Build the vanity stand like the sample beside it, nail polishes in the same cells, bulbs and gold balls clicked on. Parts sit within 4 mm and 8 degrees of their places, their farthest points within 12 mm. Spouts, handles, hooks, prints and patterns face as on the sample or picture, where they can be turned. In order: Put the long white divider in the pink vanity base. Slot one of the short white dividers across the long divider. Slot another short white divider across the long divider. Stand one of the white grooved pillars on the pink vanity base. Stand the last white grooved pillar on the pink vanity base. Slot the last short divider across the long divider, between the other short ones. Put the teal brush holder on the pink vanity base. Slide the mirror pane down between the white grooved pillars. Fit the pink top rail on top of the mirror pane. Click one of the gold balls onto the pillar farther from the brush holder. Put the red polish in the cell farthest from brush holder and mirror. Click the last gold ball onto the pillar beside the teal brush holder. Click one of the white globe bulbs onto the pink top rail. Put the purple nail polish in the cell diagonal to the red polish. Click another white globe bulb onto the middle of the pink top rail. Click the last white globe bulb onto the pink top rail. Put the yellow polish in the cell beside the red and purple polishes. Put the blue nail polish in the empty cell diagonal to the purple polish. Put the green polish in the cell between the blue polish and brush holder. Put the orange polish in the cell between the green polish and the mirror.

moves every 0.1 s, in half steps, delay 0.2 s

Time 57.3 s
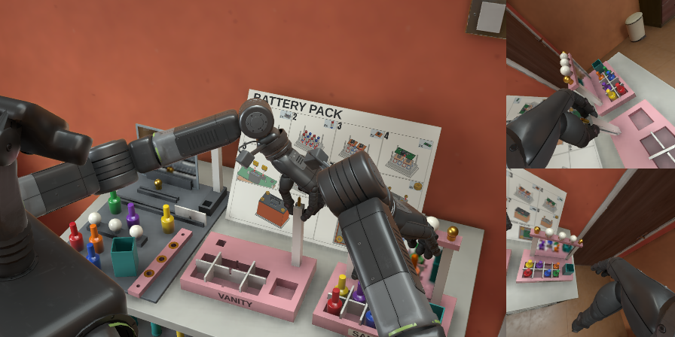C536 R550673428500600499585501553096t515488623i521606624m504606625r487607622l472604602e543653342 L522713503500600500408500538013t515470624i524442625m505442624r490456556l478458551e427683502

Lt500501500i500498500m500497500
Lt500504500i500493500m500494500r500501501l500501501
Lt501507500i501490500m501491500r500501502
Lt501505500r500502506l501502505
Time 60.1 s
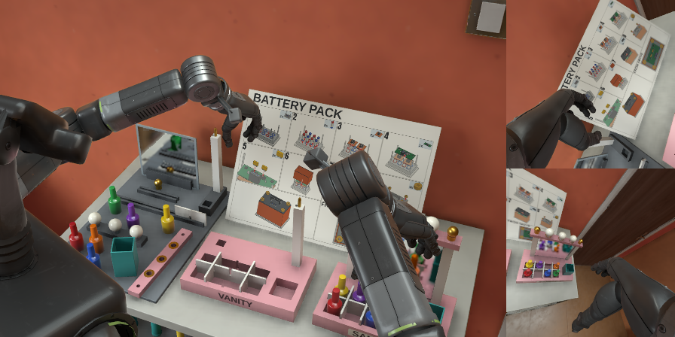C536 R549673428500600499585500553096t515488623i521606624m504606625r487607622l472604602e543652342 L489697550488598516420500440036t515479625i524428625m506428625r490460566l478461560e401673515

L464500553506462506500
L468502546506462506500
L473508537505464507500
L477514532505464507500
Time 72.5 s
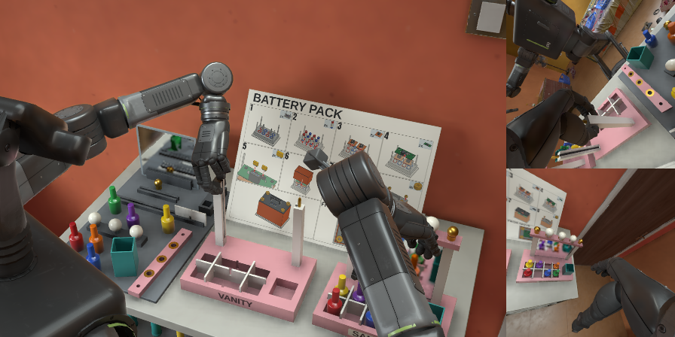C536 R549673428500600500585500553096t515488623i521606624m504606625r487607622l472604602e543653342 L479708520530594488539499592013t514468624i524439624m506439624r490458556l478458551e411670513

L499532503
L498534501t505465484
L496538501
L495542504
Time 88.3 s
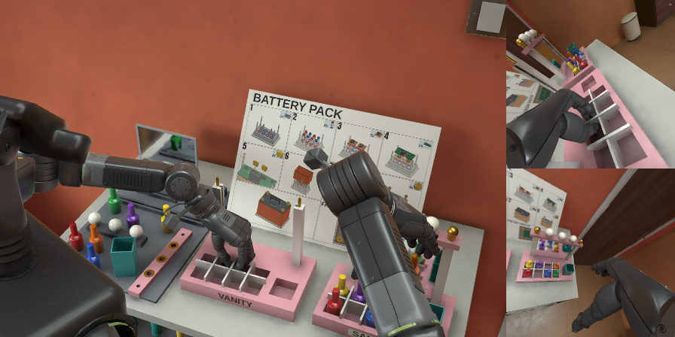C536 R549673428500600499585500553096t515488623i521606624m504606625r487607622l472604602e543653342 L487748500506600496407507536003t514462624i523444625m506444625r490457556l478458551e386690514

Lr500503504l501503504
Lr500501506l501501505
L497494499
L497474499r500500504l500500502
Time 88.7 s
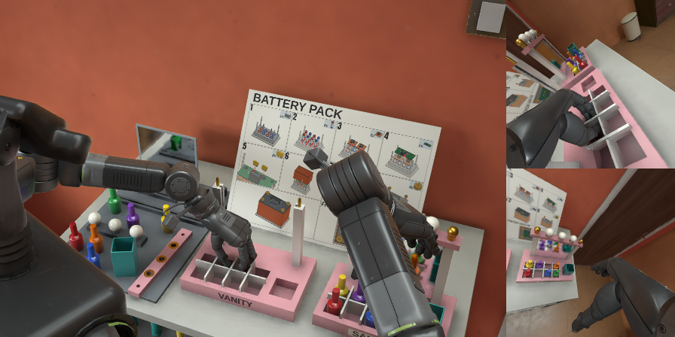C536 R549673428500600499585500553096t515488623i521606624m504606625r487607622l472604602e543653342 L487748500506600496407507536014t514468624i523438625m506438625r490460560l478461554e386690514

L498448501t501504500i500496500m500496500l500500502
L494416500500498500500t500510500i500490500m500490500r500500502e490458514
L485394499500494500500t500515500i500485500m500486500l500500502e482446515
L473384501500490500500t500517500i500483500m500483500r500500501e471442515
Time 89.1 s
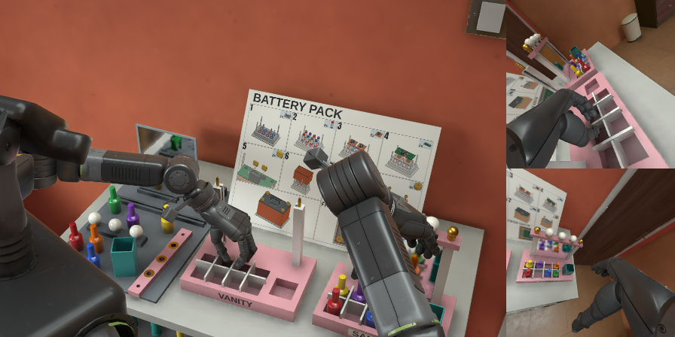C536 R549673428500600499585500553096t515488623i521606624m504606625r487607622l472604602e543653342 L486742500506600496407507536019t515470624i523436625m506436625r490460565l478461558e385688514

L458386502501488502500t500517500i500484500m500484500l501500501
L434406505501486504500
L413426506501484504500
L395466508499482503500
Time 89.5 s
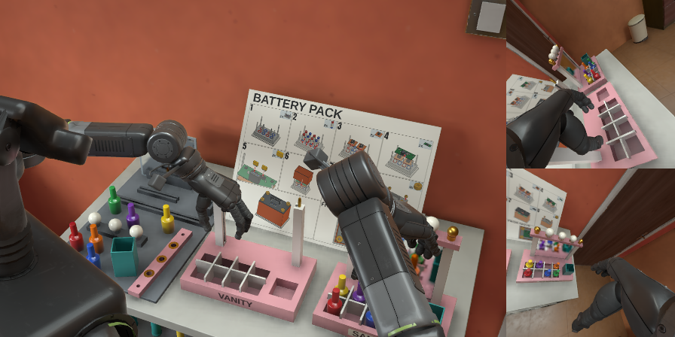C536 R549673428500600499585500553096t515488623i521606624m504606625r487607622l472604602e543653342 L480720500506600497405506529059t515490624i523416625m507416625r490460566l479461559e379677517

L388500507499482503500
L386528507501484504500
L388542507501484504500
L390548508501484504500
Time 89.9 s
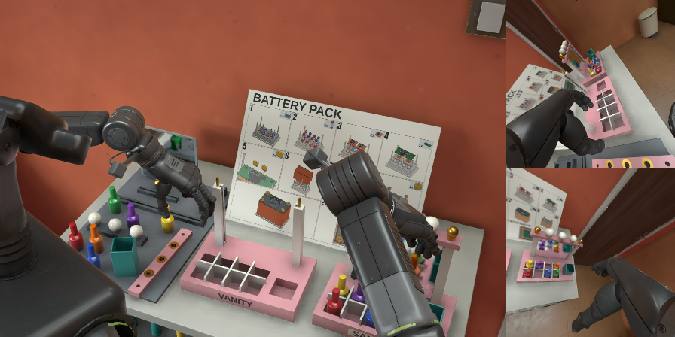C536 R549673428500600499585500553096t515488623i521606624m504606625r487607622l472604602e543653342 L459714502504600499402505517066t515494624i523413625m507413625r490460566l479461559e359672515

L390546508499482504500
L396538508499480504500
L408530506499480504500
L440532505501484504500
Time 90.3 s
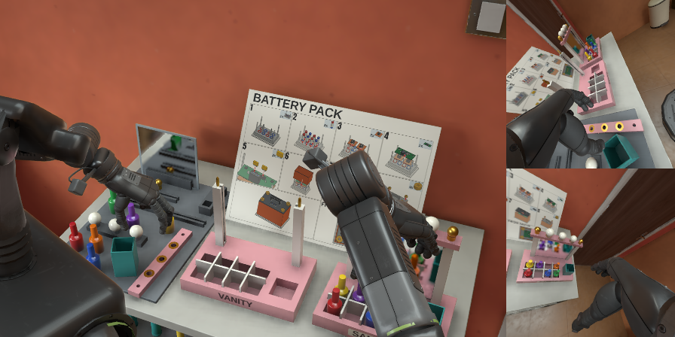C536 R549673428500600499585500553096t515488623i521606624m504606625r487607622l472604602e543653342 L440723504502600500400502507066t515494624i523413625m507413625r490460566l479461559e337669505

L471532502501490502500
L494522500
hold
hold
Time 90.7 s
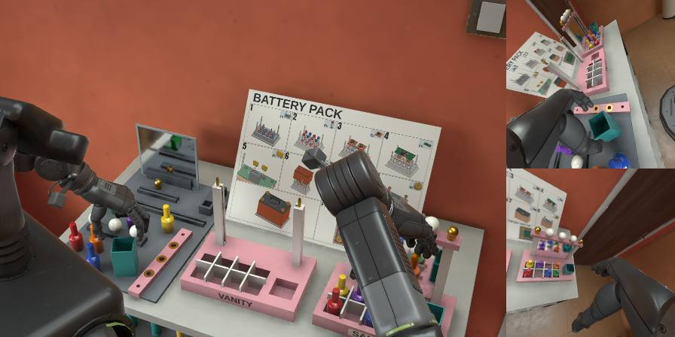C536 R549673428500600500585500553096t515488623i521606624m504606625r487607622l472604602e543653342 L426730504501600500400501495066t515494624i523413625m507413625r490460566l479461559e327665497

L500498500
hold
L500506500
L500516500
L502528499
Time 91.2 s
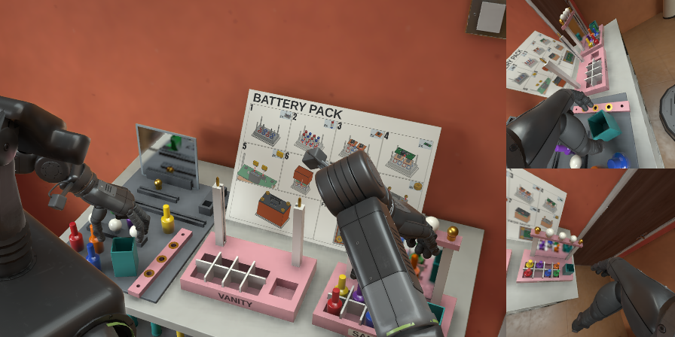C536 R549673428500600499585500553096t515488623i521606624m504606625r487607622l472604602e543653342 L426731505501600500400501495066t515494624i523413625m507413625r490460566l479461559e327665497

L502534499
L499536498
L499532498
L500520500
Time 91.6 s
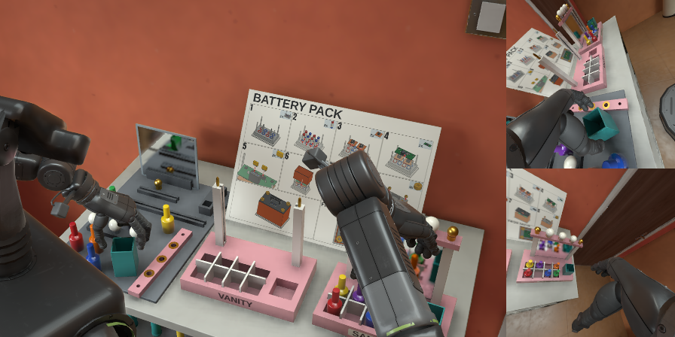C536 R549673428500600499585500553096t515488623i521606624m504606625r487607622l472604602e543653342 L426737505500600500400500495066t515494624i523413625m507413625r490460566l479461559e328666498

L500508500
hold
Lt500498500i500501500
Lt500493500i500506500m500505500
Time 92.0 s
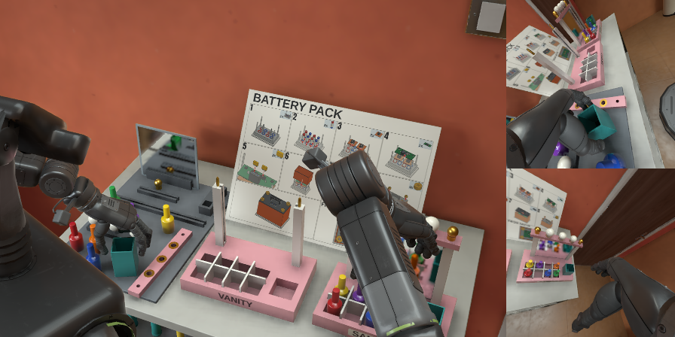C536 R549673428500600499585500553096t515488623i521606624m504606625r487607622l472604602e543653342 L426741505501600500400501495066t515494624i523413625m507413625r490460566l479461559e329668499

hold
Lt500494500i500506500m500505500
Lt500495500i500505500m500505500
Li500505500m500505500
Lt500496500i500505500m500505500
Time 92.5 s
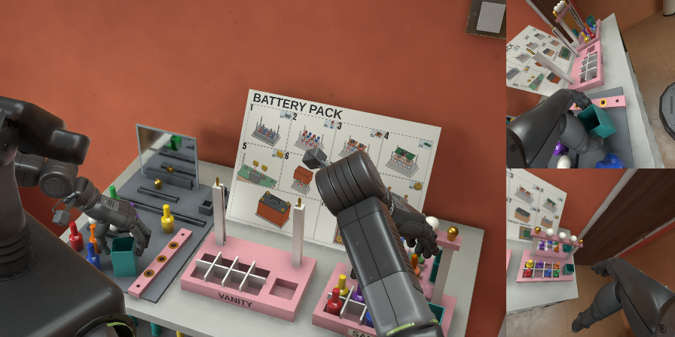C536 R549673428500600499585500553096t515488623i521606624m504606625r487607622l472604602e543653342 L426741504500600500400500495055t515488624i523418625m506417625r490460566l479461559e328668499

Lt500497500i500505500m500504500
Lt500501500i500499500m500504500
Lt501500500i501500500m500500501
Lt502482497i499508499m500507498r500500498l500500499
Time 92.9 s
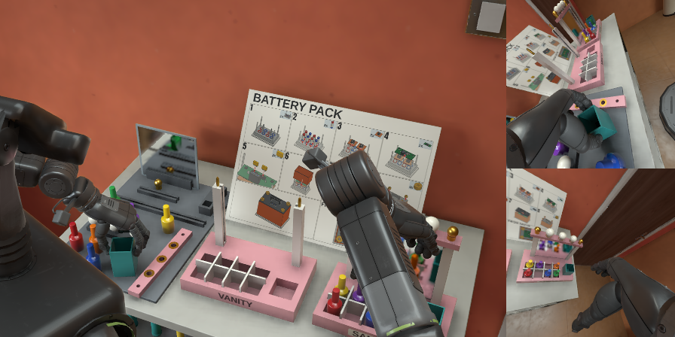C536 R549673428500600499585500553096t515488623i521606624m504606625r487607622l472604602e543653342 L426741504500600500400500495046t515484624i523424625m506423625r490460566l479461559e328668499

Lt503465491i498517497m499514496r500500497l500500497
Lt504457485i498522495m499520493
L502486499i498522494m499520493r500500497l501500497
L506466498501502502500t504458484i498524493m499522492r500500497
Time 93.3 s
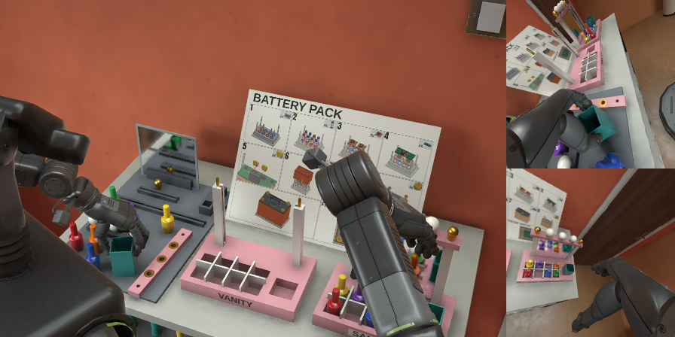C536 R549673428500600499585500553096t515488623i521606624m504606625r487607622l472604602e543653342 L426741504500600500400500495042t515482624i523424625m506424625r490460564l479461558e328668499

L525448493503506503500l501499498
L554442485503512503500i498524494r500500497l500500498
L584448478504516505500e574522552
L601462474504516505500r500499497l500500498e601526561
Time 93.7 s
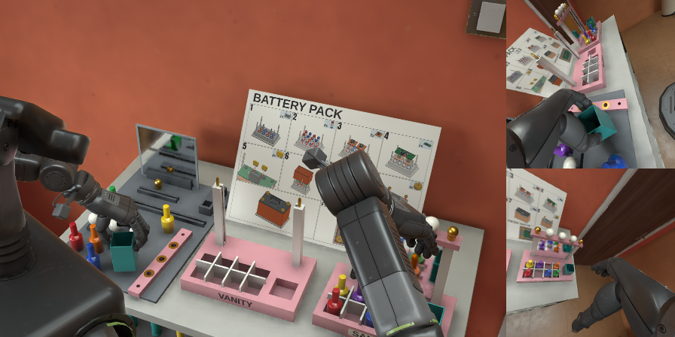C536 R549673428500600499585500553096t515488623i521606624m504606625r487607622l472604602e543653342 L427737504500600500400500496041t515481624i523425625m506425625r490460561l479461555e329667499

L611472472506514504500
L614482469505514502500
L612484470505512502500t503458484r500499498l500499499
L610488469503512503500
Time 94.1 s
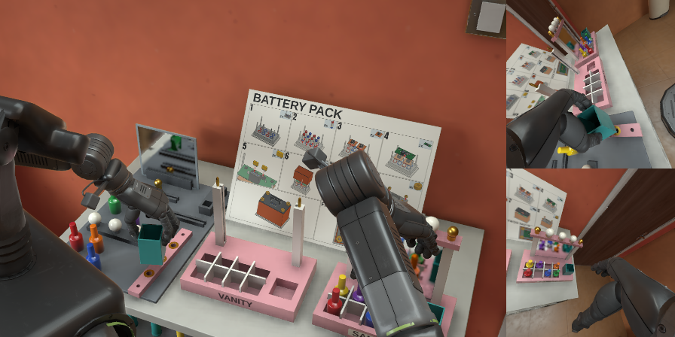C536 R549673428500600499585500553096t515488623i521606624m504606625r487607622l472604602e543653342 L444728500497600503400497506041t515481624i523425625m505425625r490459558l479460553e347672510

L612488468503512503500e631508521
L612490468504512501500r499499499l500499499
L612492468504510501500
L610494469504510501500
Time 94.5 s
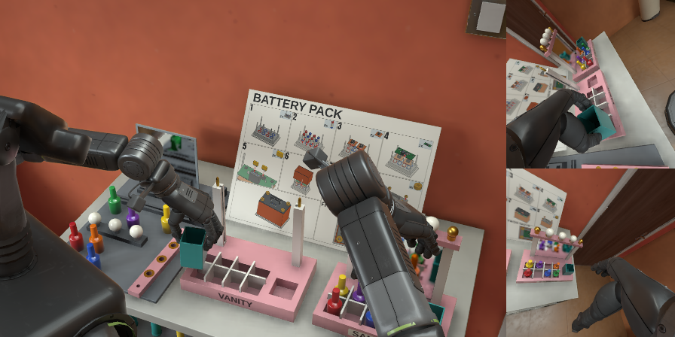C536 R549673428500600499585500553096t515488623i521606624m504606625r487607622l472604602e543653342 L467725494495600506401494515041t514481624i523425625m505425625r490458556l478459552e374677517

L612496468505512502500
L612496468505514502500
L606504470507516502500
L599516473507518502500e600498459
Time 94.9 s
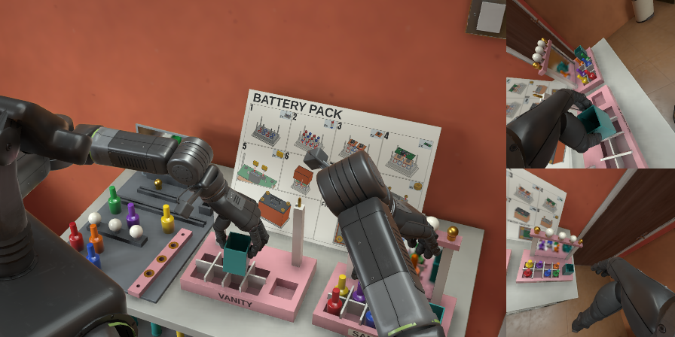C536 R549673428500600499585500553096t515488623i521606624m504606625r487607622l472604602e543653342 L492724487493599510403491523041t514481624i523425625m505425625r490458556l478458551e399677515

L572528480506516500500
L536536489504510499500
L509532497
L498516501
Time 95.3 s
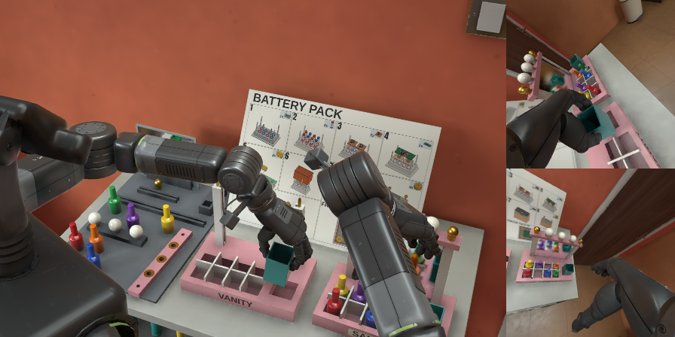C536 R550673428500600499585500553096t515488623i521606624m504606625r487607622l472604602e543653342 L513727482492599515407488534041t514481624i523425625m505425625r490458556l478458551e420677508

L498502501
hold
hold
hold
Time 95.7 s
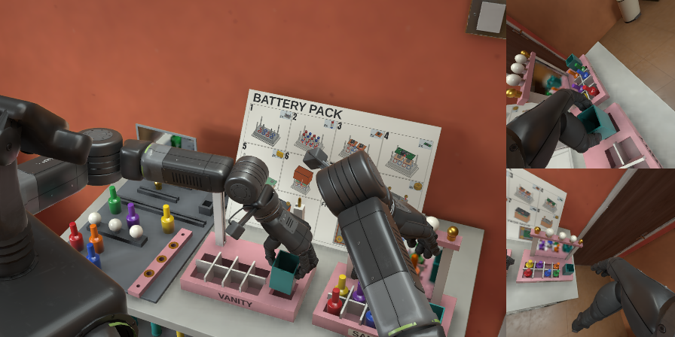C536 R549673428500600499585500553096t515488623i521606624m504606625r487607622l472604602e543652342 L514731482493599516407488536041t514481624i523425625m505425625r490458556l478458551e421680506

L497502499498498501500
L497504499496496501500
L497508499
L497508499
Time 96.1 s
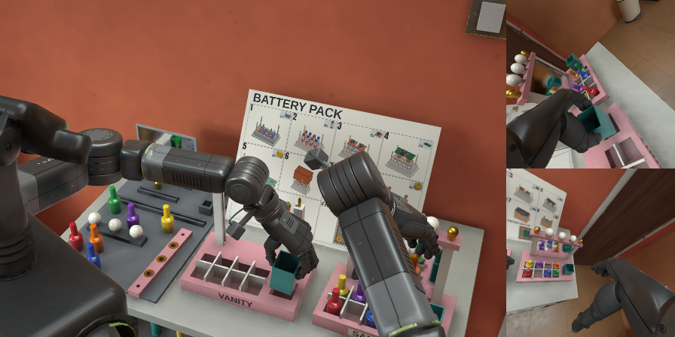C536 R549673428500600500585500553096t515488623i521606624m504606625r487607622l472604602e543653342 L514732481493599515407488535041t514481624i523425625m505425625r490458556l478458551e421680506

L497510499
L501506496
L502502493
L499500498493500498500
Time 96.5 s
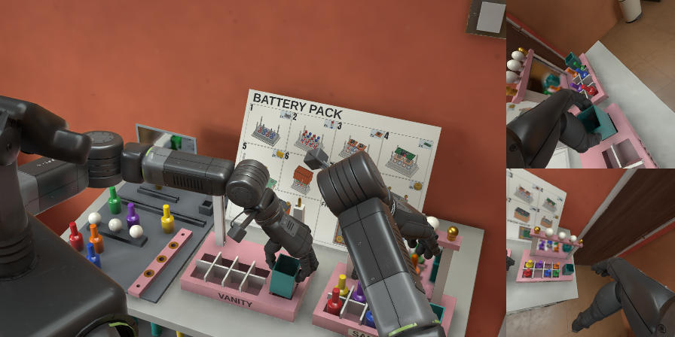C536 R549673428500600499585500553096t515488623i521606624m504606625r487607622l472604602e543653342 L514733481492599514407488534041t514481624i523425625m505425625r490458556l478458551e421681506

L494502506485500495500
L491504512482500492500
L491504512484500491500
L493504511485500493500
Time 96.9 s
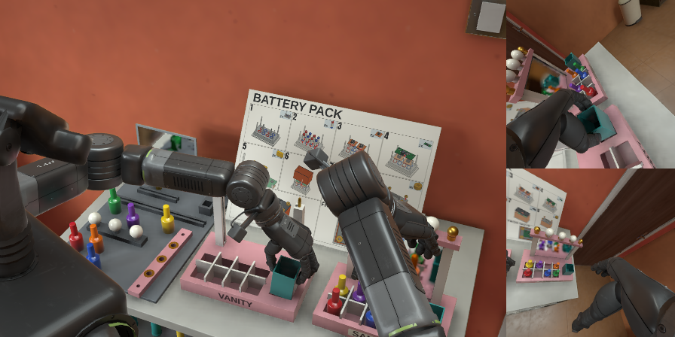C536 R549673428500600500585500553096t515488623i521606624m504606625r487607622l472604602e543653342 L514735481493599510407490535041t513481624i523425625m505425625r490458556l478458551e420683506

L495506508490500495500
L494508506492500496500
L496510506
L497510503
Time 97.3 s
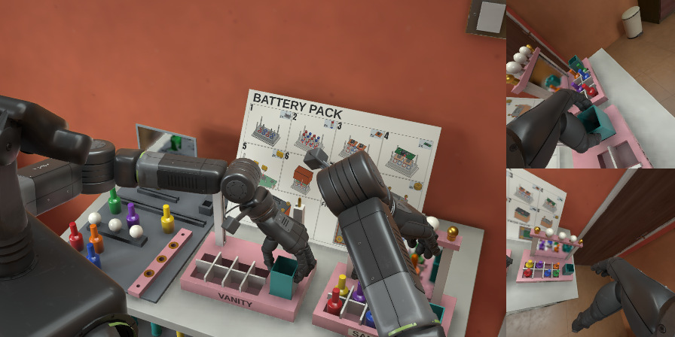C536 R549673428500600499585500553096t515488623i521606624m504606625r487607622l472604602e543653342 L514736482498600500406498535041t513481624i523425625m505425625r490458556l478458551e416686507

L498510501
L497510499
L497510499
L497508499
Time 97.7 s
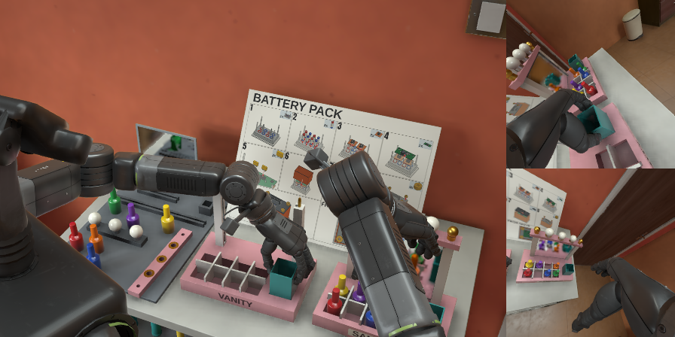C536 R549673428500600499585500553096t515488623i521606624m504606625r487607622l472604602e543653342 L514738483499600498406500535041t513481624i523425625m505425625r490458556l478458551e415688507

hold
hold
Lt504463488i498520495m500519494r500499500
Lt501484497i499509499m500508498
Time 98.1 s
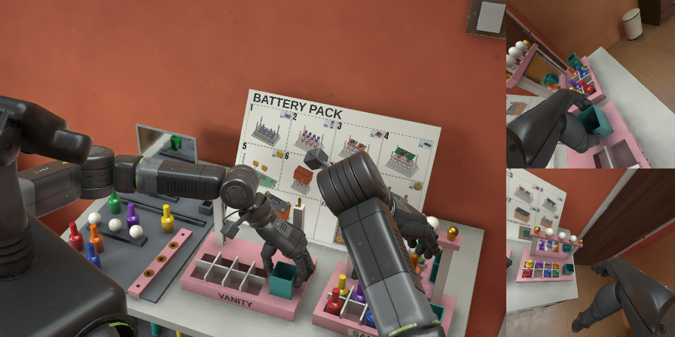C536 R549673428500600499585500553096t515488623i521606624m504606625r487607622l472604602e543653342 L514740483499600498406500535041t513482624i523425625m506425625r490457556l478458551e415689506

Lt500501500i500499500m499500500r500501500
Lt500501500m500499500r500501500
Lt500501500i500498500m500498500
Lt500501500i500498500m500498500
Lt500503500i500495500m500496500
Lt501510499i500491500m500491500r500502503l500501501
Lt501508500i500492500m501491500r500501506l501502505
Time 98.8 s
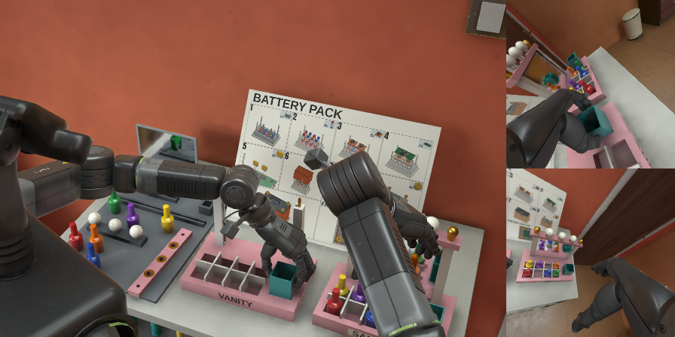C536 R549673428500600499585500553096t515488623i521606624m504606625r487607622l472604602e543653342 L514740483499600498406500535048t513485624i523422626m505422625r490458556l478458551e415689506

Lt501505500i500496500m501495500r500501505l500501504
Lt501500500m501500500l501502504
L498482501t501499500m500501500r500500502l501502503
L498460501r500500502l501501503
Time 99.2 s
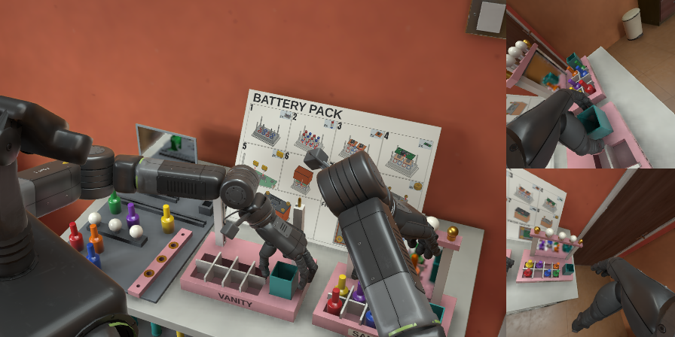C536 R549673428500600499585500553096t515488623i521606624m504606625r487607622l472604602e543653342 L514740483499600498406499535064t514493624i523414626m506413625r490459561l478460555e415689506

L495428504500498500500r500500502e498460513
L491404505500494500500t500497500i500501500m500502500r500500503l500499502e496446518
L486388516500484500500t500492500i500506500m500507500
L478390527499476498500t500487500i500511500m500512500
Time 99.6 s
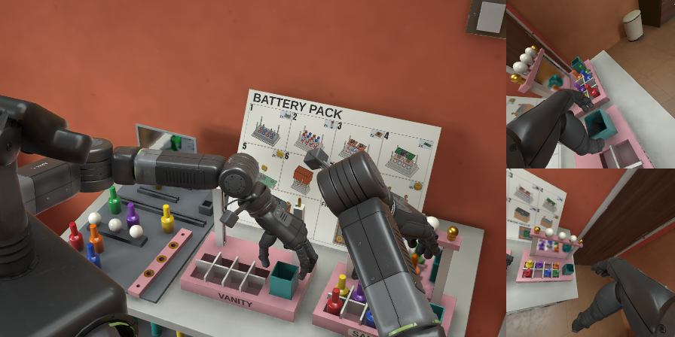C536 R549673428500600499585500553096t515488623i521606624m504606625r487607622l472604602e543653342 L513731484499600498406499534063t515492624i523414626m506414625r490460564l479461558e415685508

L467394544499468498500t500488500i500511500m500512500
L457408556501464497500t500490500i500512500m500512500
L449422570501462497500t500492500i500506500m500505500
L441436579499464498500t500498500i500506500m500505500e435464521
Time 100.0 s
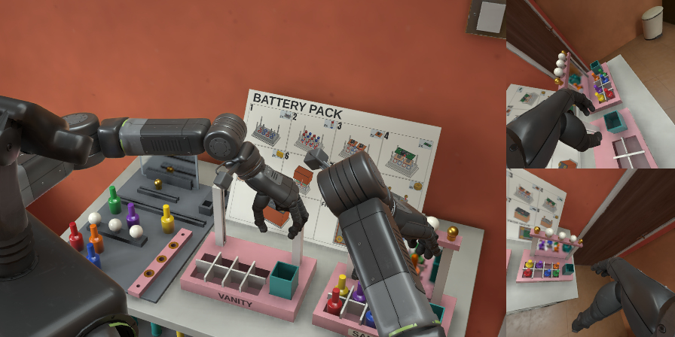C536 R549673428500600500585500553096t515488623i521606624m504606625r487607622l472604602e543653342 L509710490500600498401501517038t515479624i523426626m506427625r490460566l479461559e411674512

L437450589499466498500t500497500e432470518
L435464592500466500500t500496499i500504499m500503499e431478514
L432476593502466499500t500501500i500501500m500501500
L432484593502468499500t500497499i500503499m500502499
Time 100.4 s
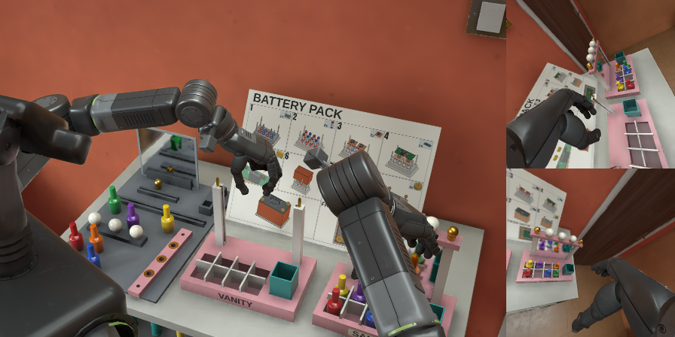C536 R549673428500600500585500553096t515488623i521606624m504606625r487607622l472604602e543652342 L497698507502600498400502492026t515474624i523433626m506433625r490460566l479461559e398667517

L432490595502470499500t501490498i500506499m500505499r500500498l500500498
L430496595502470499500t500501500i501500500m501500500r500500501l501500500
L430500595501470497500t500503501i500497501m500498501r500500501l500500501
L430502595501470497500i500496501e444496497
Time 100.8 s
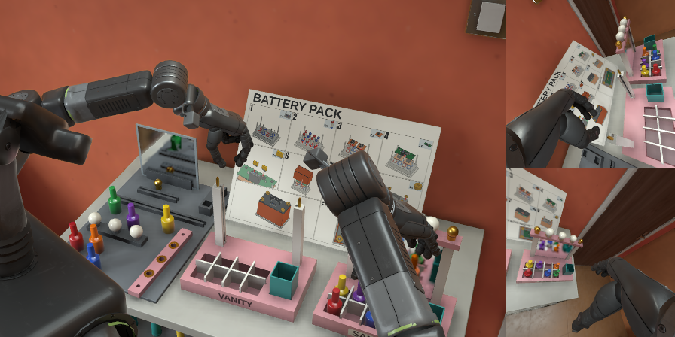C536 R549673428500600499585500553096t515488623i521606624m504606625r487607622l472604602e543653342 L484695526503600500405503470015t516468623i523438624m506437624r490460565l478461558e384666518

L430504595502470499500
L432506593502470499500
L433512592502468499500
L434512594502466499500
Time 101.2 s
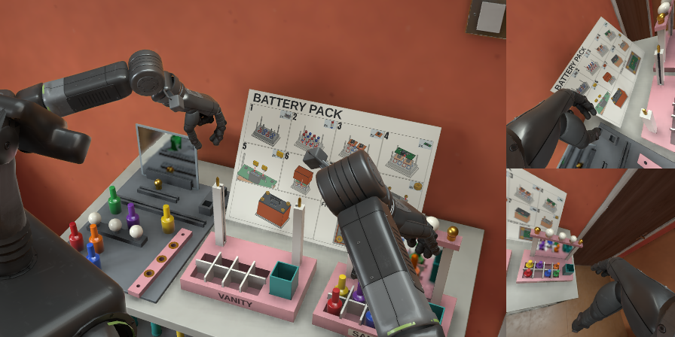C536 R549673428500600500585500553096t515488623i521606624m504606625r487607622l472604602e543652342 L470696545504600501413504450024t515473624i524434626m506434625r490460566l478461560e373665518

L434512594502466499500
L433514592502464499500e477498496
L436516587504462499500
L441518579504462499500
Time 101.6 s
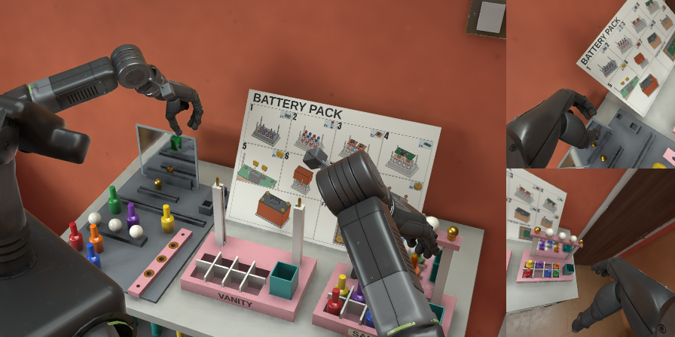C536 R549673428500600499585500553096t515488623i521606624m504606625r487607622l472604602e543652342 L457699565504600503427505432024t515473624i524434626m506434625r490460566l478461560e366667517

L450522567504460499500
L458526555503460501500
L473532537503468501500
L484536521503480501500
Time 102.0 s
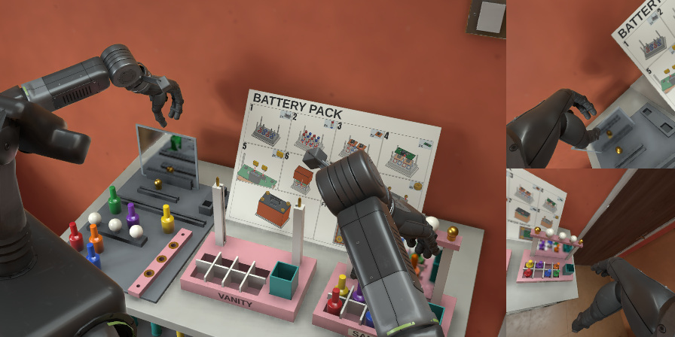C536 R549673428500600499585500553096t515488623i521606624m504606625r487607622l472604602e543653342 L446703581504600506449507414024t515473624i524434626m506434625r490460566l478461560e364667516

L492528507502490499500
hold
hold
hold
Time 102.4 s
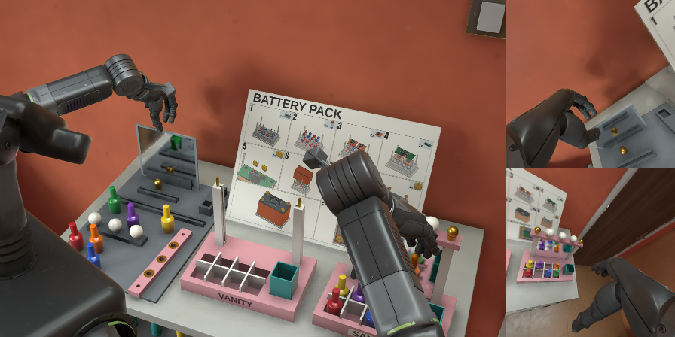C536 R549673428500600499585500553096t515488623i521606624m504606625r487607622l472604602e543653342 L443710585503600507460508409024t515473624i524434626m506434625r490460566l478461560e365669516

hold
hold
L501496497
hold
L501496497
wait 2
L499498498
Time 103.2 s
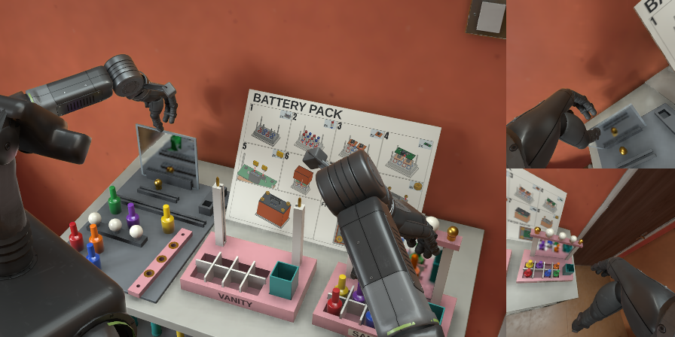C536 R549673428500600499585500553096t515488623i521606624m504606625r487607622l472604602e543653342 L443710585503600507460508409024t515473624i524434626m506434625r490460566l478461560e365669516

L499502498
L499512498
L499524498
L499534496
L499536498
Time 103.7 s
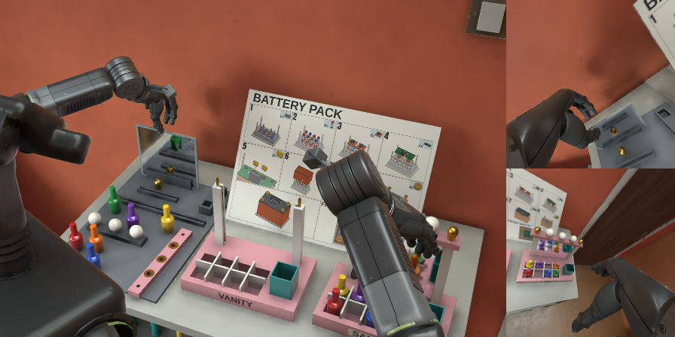C536 R549673428500600499585500553096t515488623i521606624m504606625r487607622l472604602e543653342 L443711585503600507460508409024t515473624i524434626m506434625r490460566l478461560e365670516

L499534498
L499522498
L499510498
Le497496499
